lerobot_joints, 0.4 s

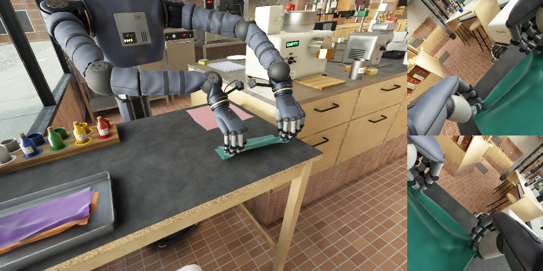R joints 62 0 -82 64 24 -73 77, 625 66 52, 3 -1 -100, 99 -10 3, 0, tips 16 41 123, 21 55 125, 4 55 125, -13 50 122, -27 52 109. L joints 74 39 -99 66 86 -29 0, 680 238 52, 3 -1 -100, -88 47 -3, 0, tips 16 -42 123, 21 -55 125, 4 -54 124, -13 -51 122, -28 -53 109. Torso joints 788. Base. Camera 1002 -326 422, -70 50 -51, 61 79 -6
{"right_j1.pos": 61.8, "right_j2.pos": -0.1, "right_j3.pos": -82.5, "right_j4.pos": 64.0, "right_j5.pos": 23.7, "right_j6.pos": -72.9, "right_j7.pos": 77.3, "right_grip.pos": 0, "right_thumb_x.pos": 15.9, "right_thumb_y.pos": 40.6, "right_thumb_z.pos": 123.0, "right_index_x.pos": 21.1, "right_index_y.pos": 54.7, "right_index_z.pos": 124.9, "right_middle_x.pos": 4.4, "right_middle_y.pos": 55.1, "right_middle_z.pos": 125.4, "right_ring_x.pos": -12.8, "right_ring_y.pos": 50.2, "right_ring_z.pos": 121.9, "right_little_x.pos": -27.3, "right_little_y.pos": 52.2, "right_little_z.pos": 109.3, "left_j1.pos": 74.2, "left_j2.pos": 39.3, "left_j3.pos": -98.9, "left_j4.pos": 65.5, "left_j5.pos": 85.9, "left_j6.pos": -29.3, "left_j7.pos": 0.0, "left_grip.pos": 0, "left_thumb_x.pos": 15.5, "left_thumb_y.pos": -42.1, "left_thumb_z.pos": 122.5, "left_index_x.pos": 21.2, "left_index_y.pos": -54.5, "left_index_z.pos": 125.2, "left_middle_x.pos": 4.3, "left_middle_y.pos": -54.3, "left_middle_z.pos": 124.2, "left_ring_x.pos": -12.7, "left_ring_y.pos": -50.7, "left_ring_z.pos": 121.6, "left_little_x.pos": -27.9, "left_little_y.pos": -52.5, "left_little_z.pos": 109.4, "t1.pos": 788.3, "forward.pos": 0.0, "left.pos": 0.0, "turn_left.pos": 0.0}

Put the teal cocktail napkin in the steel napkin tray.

{"right_j1.pos": 62.1, "right_j2.pos": 0.1, "right_j3.pos": -82.2, "right_j4.pos": 64.7, "right_j5.pos": 23.9, "right_j6.pos": -73.7, "right_j7.pos": 77.2, "right_grip.pos": 0, "right_thumb_x.pos": 15.7, "right_thumb_y.pos": 46.7, "right_thumb_z.pos": 121.0, "right_index_x.pos": 20.7, "right_index_y.pos": 49.9, "right_index_z.pos": 123.1, "right_middle_x.pos": 4.6, "right_middle_y.pos": 52.4, "right_middle_z.pos": 124.3, "right_ring_x.pos": -12.8, "right_ring_y.pos": 51.0, "right_ring_z.pos": 121.9, "right_little_x.pos": -27.3, "right_little_y.pos": 52.2, "right_little_z.pos": 109.3, "left_j1.pos": 74.6, "left_j2.pos": 39.7, "left_j3.pos": -98.8, "left_j4.pos": 66.2, "left_j5.pos": 85.9, "left_j6.pos": -29.8, "left_j7.pos": 0.1, "left_grip.pos": 0, "left_thumb_x.pos": 16.3, "left_thumb_y.pos": -46.9, "left_thumb_z.pos": 120.6, "left_index_x.pos": 20.5, "left_index_y.pos": -50.1, "left_index_z.pos": 123.9, "left_middle_x.pos": 4.3, "left_middle_y.pos": -53.8, "left_middle_z.pos": 123.5, "left_ring_x.pos": -12.7, "left_ring_y.pos": -50.8, "left_ring_z.pos": 121.6, "left_little_x.pos": -27.8, "left_little_y.pos": -52.3, "left_little_z.pos": 109.4, "t1.pos": 788.3, "forward.pos": 0.0, "left.pos": 0.0, "turn_left.pos": 0.0}
